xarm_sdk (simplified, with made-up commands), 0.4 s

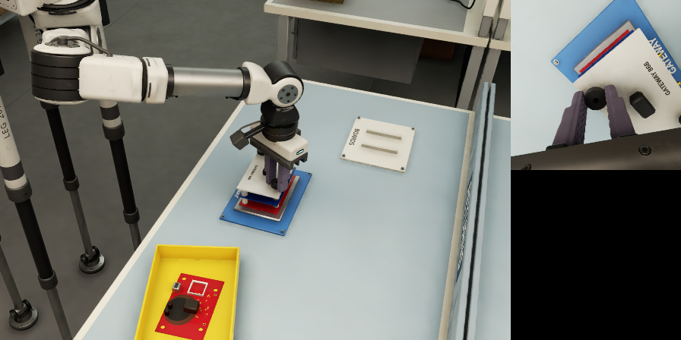R 736 49 86, 0 0 -100, -98 20 0, 22. Base. Camera 1214 -689 837, -45 63 -63, 81 59 1
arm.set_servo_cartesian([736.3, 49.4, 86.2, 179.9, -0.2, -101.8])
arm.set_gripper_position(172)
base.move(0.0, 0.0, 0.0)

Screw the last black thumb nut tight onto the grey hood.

arm.set_servo_cartesian([736.8, 50.3, 85.5, 179.8, -0.2, -107.4])
arm.set_gripper_position(288)
base.move(0.1, 0.2, 0.0)
